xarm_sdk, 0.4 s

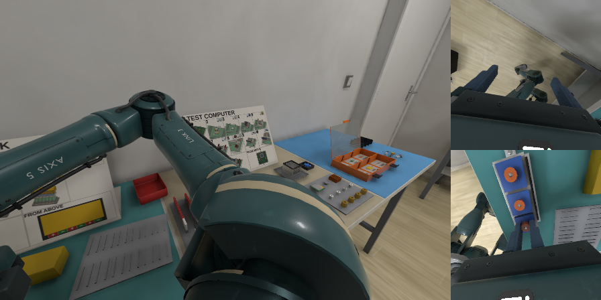R 364 -104 101, 0 0 -100, 70 -72 0, 16. L 141 469 141, 0 0 -100, 87 -50 0, 110. Base. Head -74 26. Camera 54 -89 441, 24 -87 -44, -96 -27 0
right.set_servo_cartesian([363.9, -103.6, 101.4, -179.8, -0.1, 44.3])
right.set_gripper_position(124)
left.set_servo_cartesian([140.8, 468.6, 140.7, -179.8, 0.0, 60.0])
left.set_gripper_position(850)
base.move(0.0, 0.0, 0.0)
head.move(-74.5, 25.9)

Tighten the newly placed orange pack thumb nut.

right.set_servo_cartesian([363.9, -103.6, 101.6, -179.9, 0.4, -11.5])
right.set_gripper_position(98)
left.set_servo_cartesian([140.8, 468.6, 140.5, -179.8, 0.0, 60.0])
base.move(0.0, -0.1, 0.0)
head.move(-74.4, 25.9)
